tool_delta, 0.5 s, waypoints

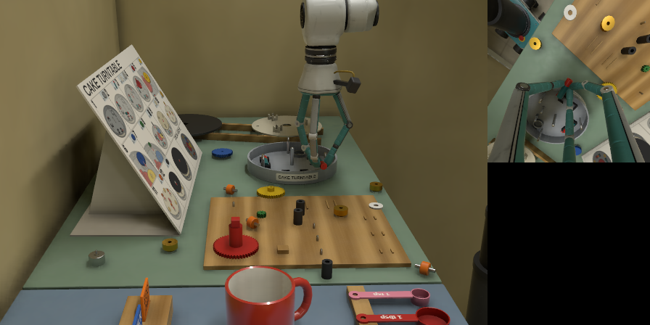R 148 401 1080, 2 100 0, -98 2 -20, 7, tips 0 -17 199, 5 5 198, -4 5 198. Base. Camera 459, 0 35 94, 100 1 0

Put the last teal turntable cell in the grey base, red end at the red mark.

R477510497507504404493t500512496i489492495m511491495 B500500500
